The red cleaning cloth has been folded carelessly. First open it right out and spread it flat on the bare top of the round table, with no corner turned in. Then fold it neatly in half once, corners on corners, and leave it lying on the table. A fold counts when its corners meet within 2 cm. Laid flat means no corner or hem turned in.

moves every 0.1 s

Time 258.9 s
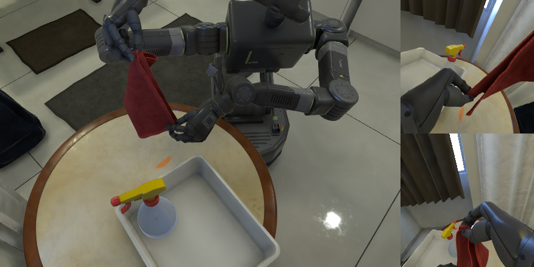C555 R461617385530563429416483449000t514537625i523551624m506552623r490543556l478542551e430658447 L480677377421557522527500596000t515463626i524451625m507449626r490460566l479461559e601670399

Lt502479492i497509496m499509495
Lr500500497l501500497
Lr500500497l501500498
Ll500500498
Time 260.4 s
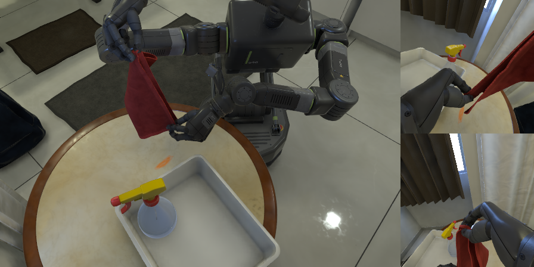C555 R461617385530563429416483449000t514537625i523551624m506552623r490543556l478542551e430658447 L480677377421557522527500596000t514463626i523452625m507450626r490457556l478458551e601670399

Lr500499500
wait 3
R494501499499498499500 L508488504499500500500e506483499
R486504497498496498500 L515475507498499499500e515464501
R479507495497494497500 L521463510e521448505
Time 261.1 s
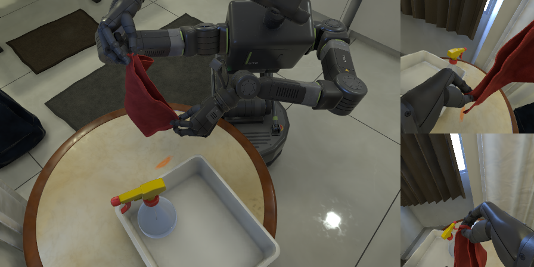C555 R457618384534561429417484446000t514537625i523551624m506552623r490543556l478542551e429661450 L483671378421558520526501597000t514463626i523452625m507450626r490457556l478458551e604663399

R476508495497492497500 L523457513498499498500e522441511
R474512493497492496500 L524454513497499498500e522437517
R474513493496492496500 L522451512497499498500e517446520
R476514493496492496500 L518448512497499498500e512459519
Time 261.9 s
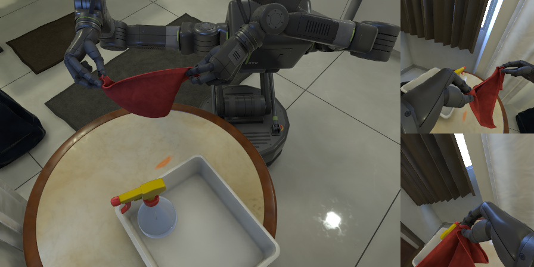C555 R439631377557549434430487430000t514537625i523551624m506552623r490543556l478542551e423672476 L495631388423563512522508597000t514463626i523452625m507450626r490457556l478458551e614627412

R488512496497495497500 L502465508498500499500e493478517
R494507497498497499500 L502479505e496484513
Le497494505
hold
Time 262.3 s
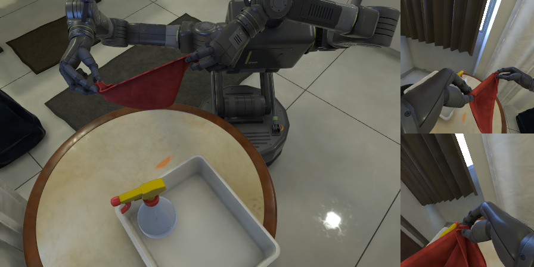C555 R436634376561546435433486427000t515537625i523551624m506552623r490543556l478542551e424672481 L495624389424564512522509597000t514463626i523452625m507450626r490457556l478458551e613621417

hold
Rt501510497
hold
hold
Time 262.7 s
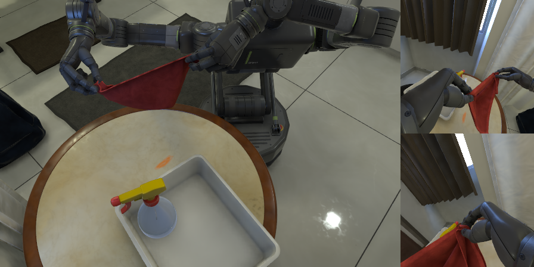C555 R436634376561546435433486427000t514537625i523551624m506552623r490543556l478542551e424672481 L495624389424564512522509597000t514463626i523452625m507450626r490457556l478458551e613621417

hold
hold
hold
hold
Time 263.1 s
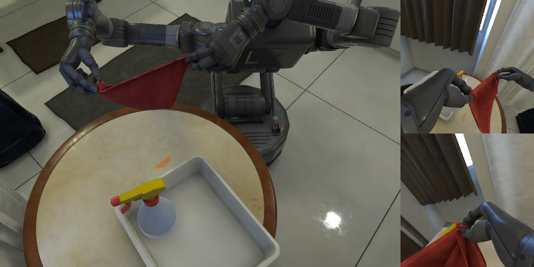C555 R436634376561546435433486427000t514537625i523551624m506552623r490543556l478542551e424672481 L495624389424564512522509597000t514463626i523452625m507450626r490457556l478458551e613621417

hold
hold
hold
hold
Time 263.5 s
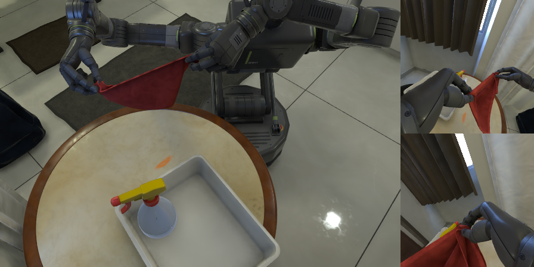C555 R436634376561546435433486427000t514537625i523551624m506552623r490543556l478542551e424672481 L495624389424564512522509597000t514463626i523452625m507450626r490457556l478458551e613621417

hold
hold
hold
hold
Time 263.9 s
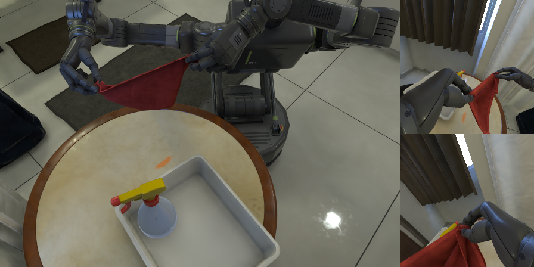C555 R436634376561546435433486427000t514537625i523551624m506552623r490543556l478542551e424672481 L495624389424564512522509597000t514463626i523452625m507450626r490457556l478458551e613621417

hold
hold
hold
hold
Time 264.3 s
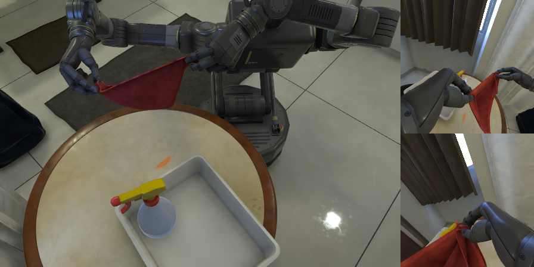C555 R436634376561546435433486427000t514537625i523551624m506552623r490543556l478542551e424672481 L495624389424564512522509597000t514463626i523452625m507450626r490457556l478458551e613621417

hold
hold
hold
hold
hold
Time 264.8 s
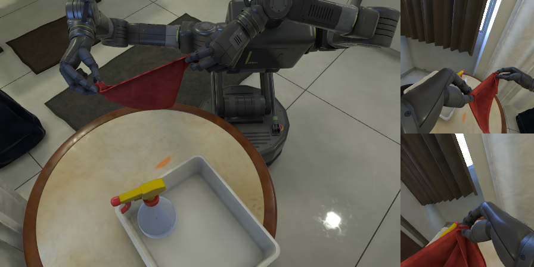C555 R436634376561546435433486427000t514537625i523551624m506552623r490543556l478542551e424672481 L495624389424564512522509597000t514463626i523452625m507450626r490457556l478458551e613621417

hold
hold
hold
hold
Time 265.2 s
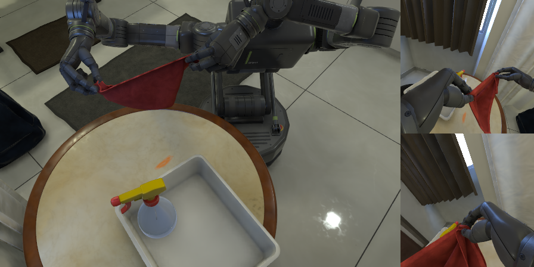C555 R436634376561546435433486427000t514537625i523551624m506552623r490543556l478542551e424672481 L495624389424564512522509597000t514463626i523452625m507450626r490457556l478458551e613621417

R507505503
R514512504
R517515505
R516514505
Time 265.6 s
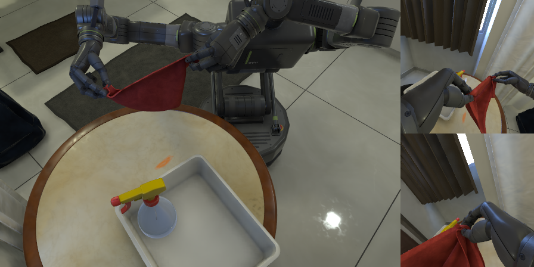C555 R441639377560546435433486427000t514537625i523551624m506552623r490543556l478542551e424673485 L495624389424564512522509597000t514463626i523452625m507450626r490457556l478458551e613621417

R510509503
hold
hold
hold
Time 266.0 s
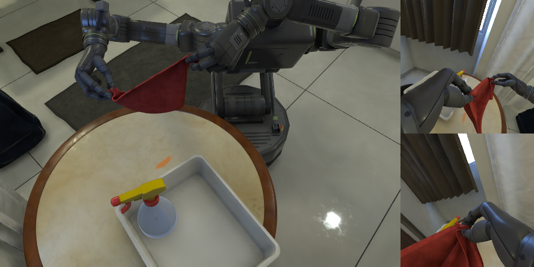C555 R443641378560546435433486427000t514537625i523551624m506552623r490543556l478542551e425673488 L495624389424564512522509597000t514463626i523452625m507450626r490457556l478458551e613621417

hold
hold
hold
R502497501
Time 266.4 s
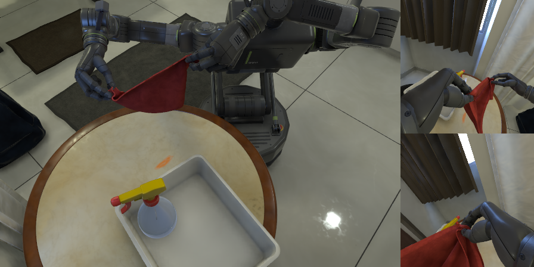C555 R443641378560546435433486427000t514537625i523551624m506552623r490543556l478542551e424673488 L495624389424564512522509597000t514463626i523452625m507450626r490457556l478458551e613621417

hold
hold
hold
hold
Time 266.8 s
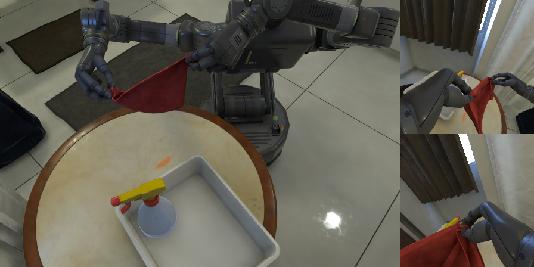C555 R443641378560546435433486427000t514537625i523551624m506552623r490543556l478542551e424673487 L495624389424564512522509597000t514463626i523452625m507450626r490457556l478458551e613621417

Rt499496499
hold
Rt499495500
Rt499494500
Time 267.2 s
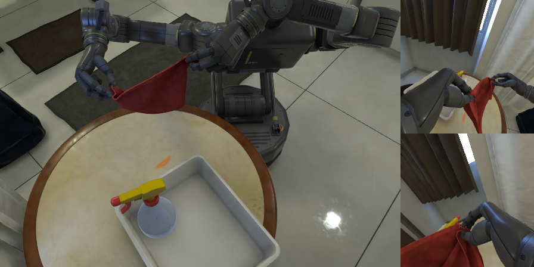C555 R443641378560546435433486427002t513532624i522548623m506550622r490543556l478542551e424673487 L495624389424564512522509597000t514463626i523452625m507450626r490457556l478458551e613621417

hold
hold
hold
hold
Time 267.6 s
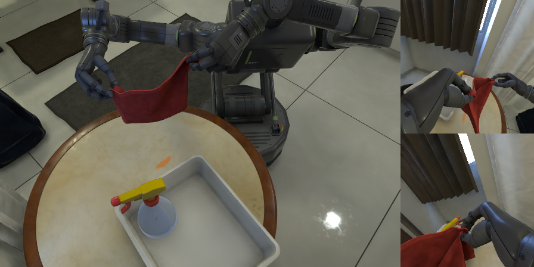C555 R443641378560546435433486427006t512528624i522547623m506550622r490543556l478542551e424673487 L495624389424564512522509597000t514463626i523452625m507450626r490457556l478458551e613621417

hold
hold
hold
hold
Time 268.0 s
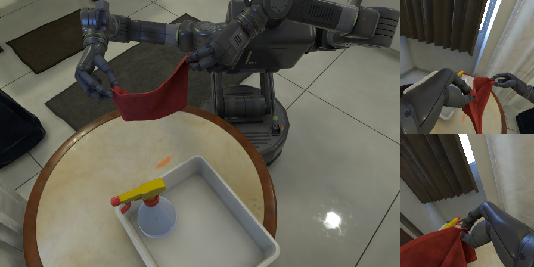C555 R443641378560546435433486427006t512528624i522547623m506550622r490543556l478542551e424673487 L495624389424564512522509597000t514463626i523452625m507450626r490457556l478458551e613621417

hold
hold
hold
hold
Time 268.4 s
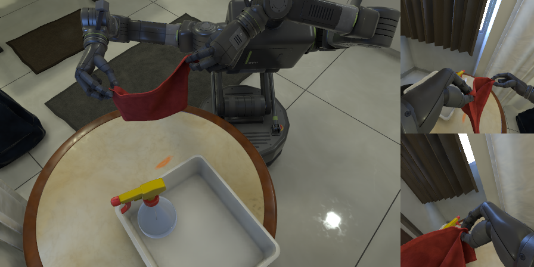C555 R443641378560546435433486427006t512528624i522547623m506550622r490543556l478542551e424673487 L495624389424564512522509597000t514463626i523452625m507450626r490457556l478458551e613621417

hold
hold
hold
hold
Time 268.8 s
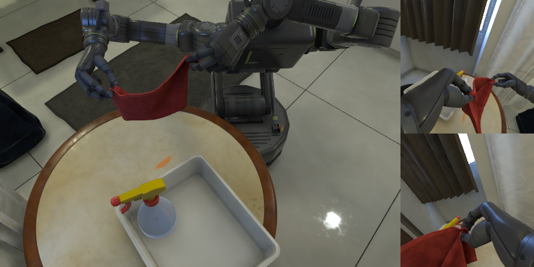C555 R443641378560546435433486427006t512528624i522547623m506550622r490543556l478542551e424673487 L495624389424564512522509597000t514463626i523452625m507450626r490457556l478458551e613621417

hold
hold
hold
hold
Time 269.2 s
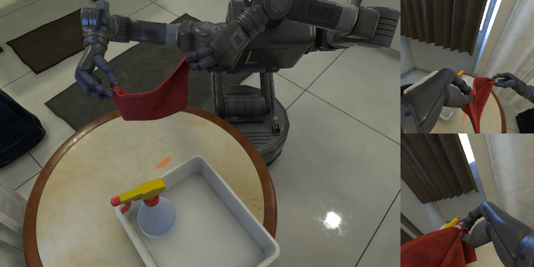C555 R443641378560546435433486427006t512528624i522547623m506550622r490543556l478542551e424673487 L495624389424564512522509597000t514463626i523452625m507450626r490457556l478458551e613621417

hold
hold
hold
Rt500504501
Rt501509499
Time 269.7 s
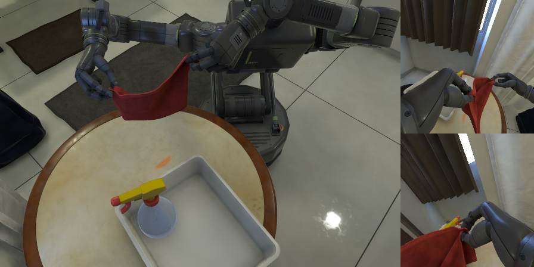C555 R443641378560546435433486427005t512528625i522547623m506550622r490543556l478542551e424673487 L495624389424564512522509597000t514463626i523452625m507450626r490457556l478458551e613621417

Rt502510498
Rt502512497
hold
hold
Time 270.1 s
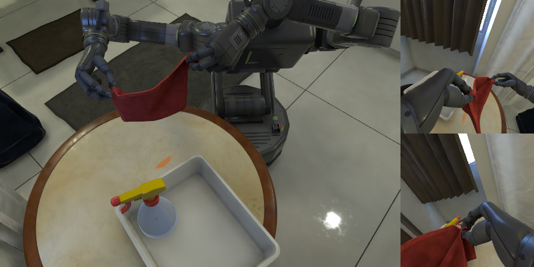C555 R443641378560546435433486427001t513534624i523549624m506551622r490543556l478542551e424673487 L495624389424564512522509597000t514463626i523452625m507450626r490457556l478458551e613621417

Rt502510498
Rt502511498
Rt502511497
Rt502513497
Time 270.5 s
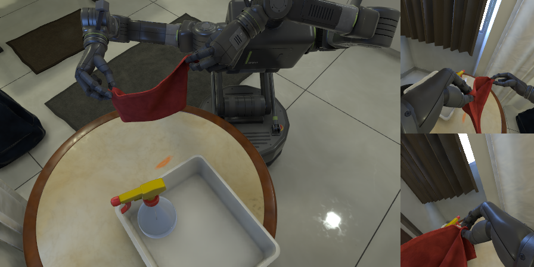C555 R443641378560546435433486427001t514535625i523550624m506552623r490543556l478542551e424673487 L495624389424564512522509597000t514463626i523452625m507450626r490457556l478458551e613621417

Rt502513496
hold
Rt503514496
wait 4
Rt503514495
R502500502
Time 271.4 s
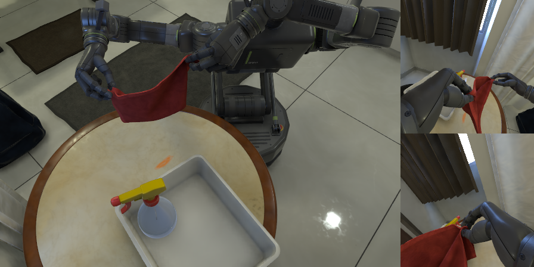C555 R443641378560546435433486427001t514536625i523551624m506553623r490543556l478542551e424673487 L495624389424564512522509597000t514462626i523452625m507450626r490457556l478458551e613621417

R506509504501498500500 L501498503500503500500
R511519506501496500500 L501498505500507499500
R517530508502494501500t502513496 L501497506500511499500
R522537510503492501500 L500497506499514499500e498512491
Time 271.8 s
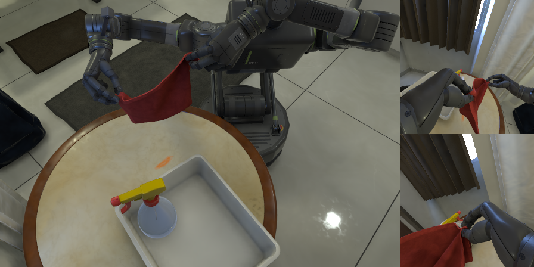C555 R447648380563548439436487424001t514536625i523551624m506553623r490543556l478542551e426673493 L495624391426565518531509595000t514463626i523452625m507450626r490457556l478458551e613623415

R526540512503491501500e506507521 L500497507499516500500e498510493
R529538513502491501500 L500498508499516500500e496508494
R532536512503491501500 L500498508500516499500e494508495
R534531511503491501500 L500496508500516499500e491507496
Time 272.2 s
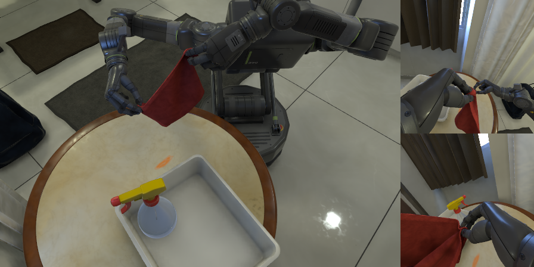C555 R459665385570551449447489416001t514536625i523551624m506553623r490543556l478542551e428675502 L495623394433566534551509585000t514463626i523452625m507450626r490457556l478458551e612627413

R530526510503493501500 L501497506499513499500e492506497
R524519508502495501500 L501498504499510500500e492505497
R514510505501497500500 L501498504
L501499503500502500500
